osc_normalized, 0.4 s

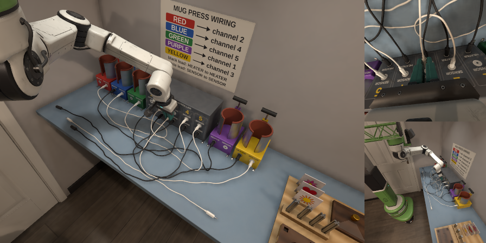R 808 -45 99, 34 0 -94, 0 100 0, 11. Base. Camera 228 -443 736, 63 36 -69, 55 -83 8

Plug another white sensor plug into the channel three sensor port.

[0.065, -0.003, -0.002, 0.000, 0.000, 0.000, 1.00, 0.000, 0.000, 0.000]
